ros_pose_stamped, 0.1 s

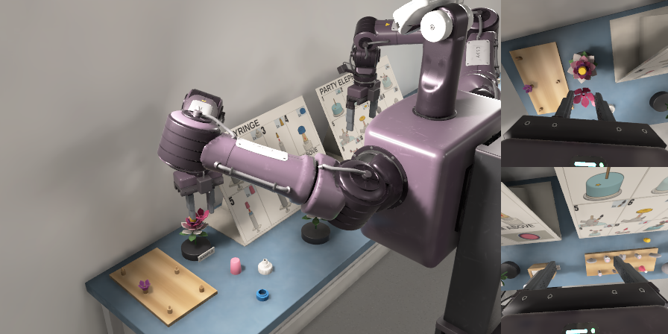R 478 -388 197, 0 0 -100, 3 -100 0, 110. L 513 229 154, 0 0 -100, -26 -97 0, 39. Base. Camera -390 903 922, 63 -59 -50, -70 -72 -3
right_pose: {position: {x: 0.4778, y: -0.3879, z: 0.1971}, orientation: {x: -1.000, y: -0.013, z: 0.000, w: 0.002}}
right_gripper: {position: 0.1100}
left_pose: {position: {x: 0.5130, y: 0.2286, z: 0.1544}, orientation: {x: -0.991, y: 0.130, z: -0.001, w: 0.001}}
left_gripper: {position: 0.0392}
base: {forward: 0.0000, left: 0.0000, turn_left: 0.000}

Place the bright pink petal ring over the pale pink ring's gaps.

right_pose: {position: {x: 0.4777, y: -0.3877, z: 0.1972}, orientation: {x: -1.000, y: -0.013, z: 0.000, w: 0.002}}
left_pose: {position: {x: 0.4887, y: 0.1798, z: 0.1557}, orientation: {x: -0.987, y: 0.159, z: -0.001, w: -0.001}}
left_gripper: {position: 0.0356}
base: {forward: -0.0002, left: 0.0000, turn_left: 0.000}
